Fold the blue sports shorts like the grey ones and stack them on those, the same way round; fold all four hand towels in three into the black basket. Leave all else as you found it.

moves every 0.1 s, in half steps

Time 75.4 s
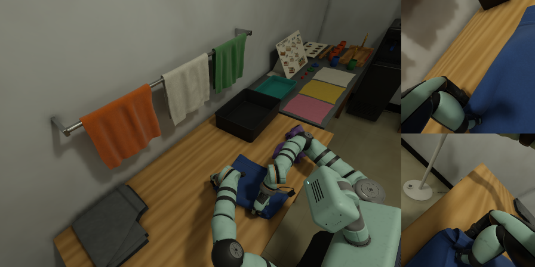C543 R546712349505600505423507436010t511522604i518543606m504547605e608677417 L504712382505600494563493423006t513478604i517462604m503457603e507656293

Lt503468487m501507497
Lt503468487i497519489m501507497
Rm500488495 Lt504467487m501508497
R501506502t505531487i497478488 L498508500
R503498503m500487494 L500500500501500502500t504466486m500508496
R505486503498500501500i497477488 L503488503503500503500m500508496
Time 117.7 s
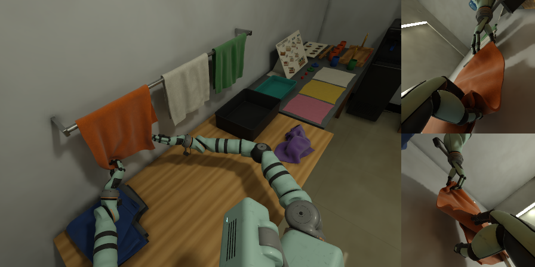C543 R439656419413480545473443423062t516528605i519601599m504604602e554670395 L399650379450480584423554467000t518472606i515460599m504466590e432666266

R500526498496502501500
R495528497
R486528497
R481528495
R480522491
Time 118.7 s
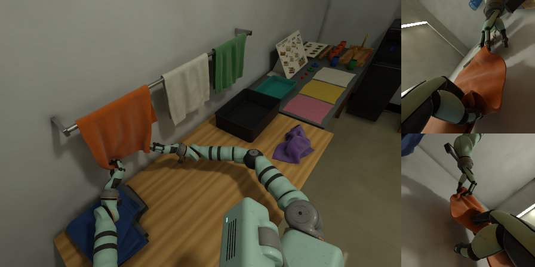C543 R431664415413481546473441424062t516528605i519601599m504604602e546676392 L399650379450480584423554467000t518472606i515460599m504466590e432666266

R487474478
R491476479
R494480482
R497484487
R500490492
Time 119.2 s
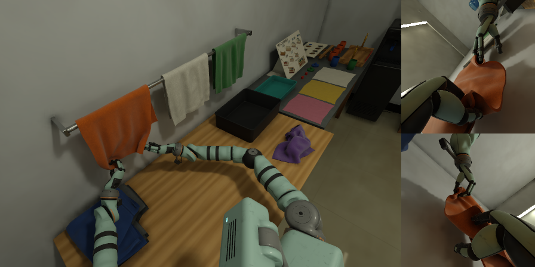C543 R428659411413481546473441424062t516528605i519601599m504604602e545674392 L399650379450480584423554467000t518472606i515460599m504466590e432666266

hold
hold
R510498501
R517500506
R526502513
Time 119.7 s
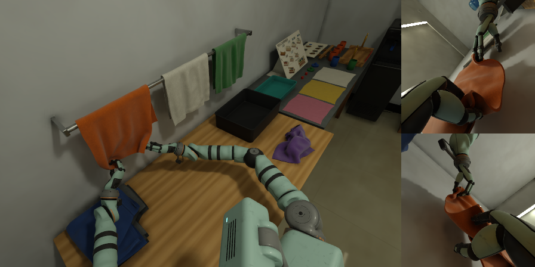C543 R430660413413481546473441424062t516528605i519601599m504604602e546674392 L399650379450480584423554467000t518472606i515460599m504466590e432666266

R531504514
R536504511
R537506508
R537510501
R536510497
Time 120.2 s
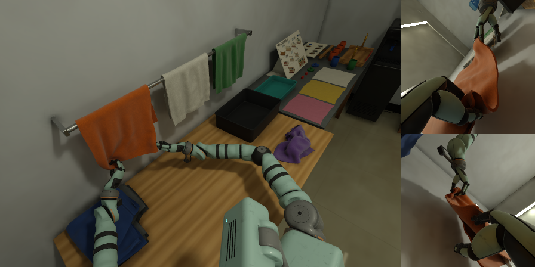C543 R440663415413481546472441424062t516528605i519601599m504604602e555675395 L399650379450480584423554467000t518472606i515460599m504466590e432666266

R533510492
R532510488
R526508486
R518504488
R508500492
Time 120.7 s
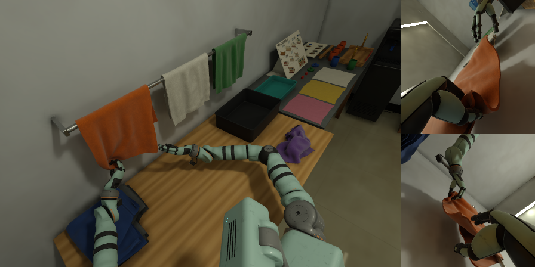C543 R447666413413481546472441424062t516528605i519601599m504604602e563676396 L399650379450480584423554467000t518472606i515460599m504466590e432666266

hold
hold
R501496496
hold
hold
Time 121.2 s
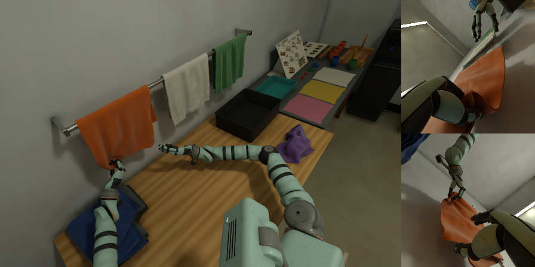C543 R447666413413481546473441424062t516528605i519601599m504604602e563676396 L399650379450480584423554467000t518472606i515460599m504466590e432666266

hold
hold
hold
hold
hold
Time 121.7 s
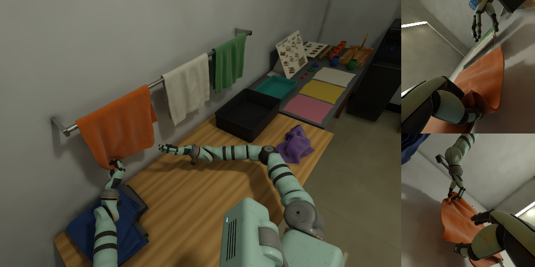C543 R447666413413481546473441424062t516528605i519601599m504604602e563676396 L399650379450480584423554467000t518472606i515460599m504466590e432666266

hold
hold
hold
hold
hold
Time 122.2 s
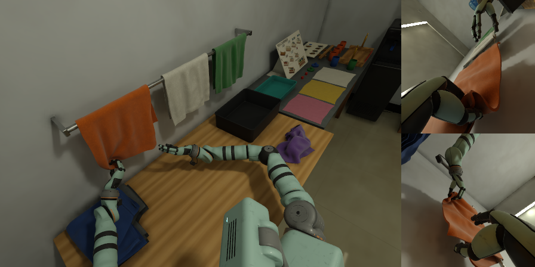C543 R447666413413481546473441424062t516528605i519601599m504604602e563676396 L399650379450480584423554467000t518472606i515460599m504466590e432666266

hold
hold
hold
hold
hold
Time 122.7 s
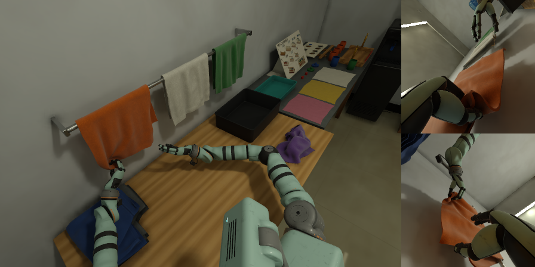C543 R447666413413481546473441424062t516528605i519601599m504604602e563676396 L399650379450480584423554467000t518472606i515460599m504466590e432666266

hold
hold
hold
hold
hold
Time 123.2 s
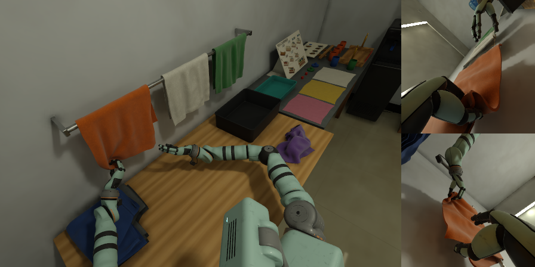C543 R447666413413481546473441424062t516528605i519601599m504604602e563676396 L399650379450480584423554467000t518472606i515460599m504466590e432666266

hold
hold
hold
hold
hold
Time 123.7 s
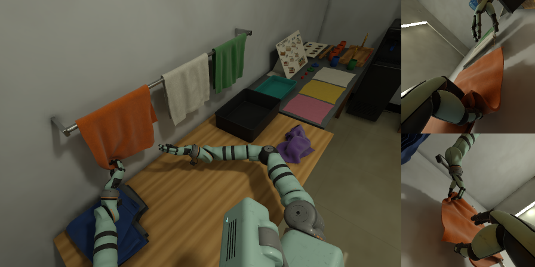C543 R447666413413481546473441424062t516528605i519601599m504604602e563676396 L399650379450480584423554467000t518472606i515460599m504466590e432666266

hold
hold
hold
hold
hold
R497498497
